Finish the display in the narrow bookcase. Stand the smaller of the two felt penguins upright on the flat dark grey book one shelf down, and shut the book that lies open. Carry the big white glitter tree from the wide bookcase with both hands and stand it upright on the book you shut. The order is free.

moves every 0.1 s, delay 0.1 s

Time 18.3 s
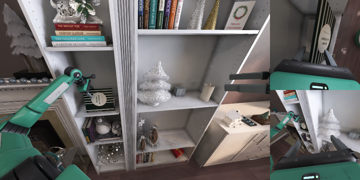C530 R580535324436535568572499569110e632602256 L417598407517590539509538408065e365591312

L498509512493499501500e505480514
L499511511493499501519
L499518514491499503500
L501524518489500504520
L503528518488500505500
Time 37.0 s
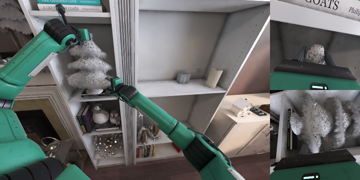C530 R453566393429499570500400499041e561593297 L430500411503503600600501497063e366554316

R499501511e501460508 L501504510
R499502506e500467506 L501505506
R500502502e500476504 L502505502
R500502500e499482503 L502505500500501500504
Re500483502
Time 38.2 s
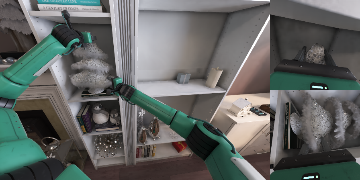C530 R453568399429499570500400499041e562579300 L429503418503502600600501497063e366554317

hold
R500500499499500499500
hold
L500499498
hold
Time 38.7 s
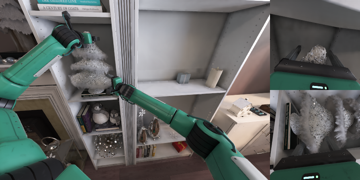C530 R452568400429500570499400500077e562578300 L429504418504502600600501496099e366555317

hold
hold
R501499497 L500499497
R503498496 L500499494
R507498491 L501498488
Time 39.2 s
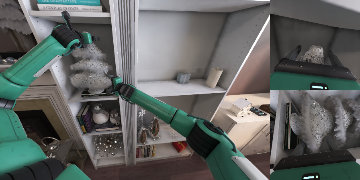C530 R452568399429501570499400500077e562578300 L429504418504502600600501496099e366555317

R512499485 L501498480
R517500480e520519495 L501497473
R519499477e522520494 L500497468
R521499473e526519492 L500498464
R522499469e529519490 L500499460
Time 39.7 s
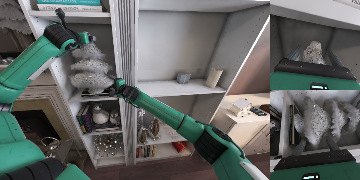C530 R458568393429501570499400500077e571585298 L429503409504502600600501496099e364558314

R524499466e530518489 L501498457
R524499464e529517488 L502498456
R521499468e525513489 L501497462
R514499477e517508492 L501498472
R507499488e510504495 L500499484
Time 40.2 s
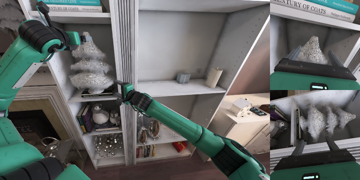C530 R471568376429501570499400500077e587595292 L429503387504502600600501496099e361563311

R503499495e504501498
R501500498e500500500
Re500499500
hold
hold
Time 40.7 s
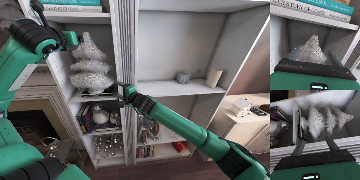C530 R473569373429501570499400500077e589596290 L429503383504502600600501496099e361563310

hold
hold
R501499500
hold
hold
R500499498
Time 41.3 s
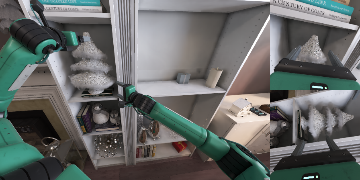C530 R473569373429501570499400500077e589596290 L429503383504502600600501496099e361564310

hold
hold
hold
hold
hold
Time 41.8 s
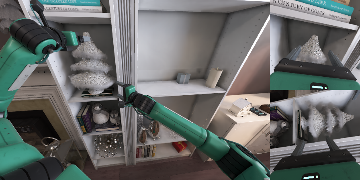C530 R473569373429501570499400500077e589596290 L429503383504502600600501496099e361564310

hold
hold
hold
hold
hold
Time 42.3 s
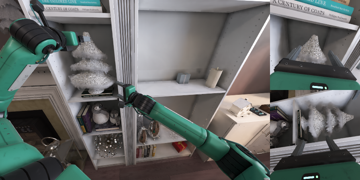C530 R473569373429501570499400500077e589596290 L429503383504502600600501496099e361564310

done
